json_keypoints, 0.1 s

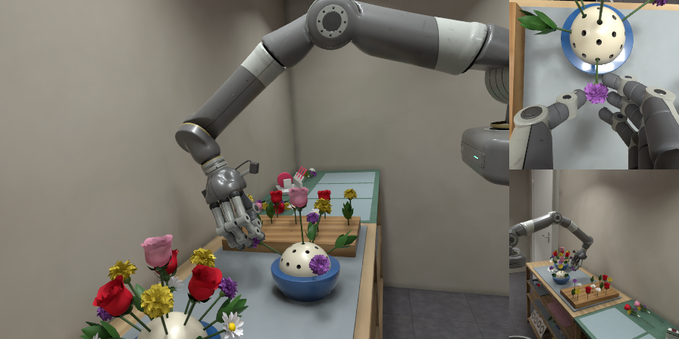R 633 81 135, -44 3 -90, 4 100 1, 29, tips 0 -23 174, 30 20 177, 0 29 178, -30 19 176. Base. Camera 321 837 426, 35 -92 -16, -94 -34 -9
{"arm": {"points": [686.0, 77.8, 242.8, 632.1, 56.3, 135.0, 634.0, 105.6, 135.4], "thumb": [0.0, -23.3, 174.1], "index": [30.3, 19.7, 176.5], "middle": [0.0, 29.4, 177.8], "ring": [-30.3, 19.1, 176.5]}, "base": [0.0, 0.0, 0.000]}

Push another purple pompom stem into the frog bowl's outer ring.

{"arm": {"points": [685.0, 78.5, 240.9, 630.7, 63.7, 133.4, 632.0, 99.1, 133.7], "thumb": [0.0, -22.8, 174.2], "index": [30.3, 20.1, 176.6], "middle": [0.0, 28.4, 177.9], "ring": [-30.3, 18.9, 176.5]}, "base": [-0.1, 0.0, 0.000]}
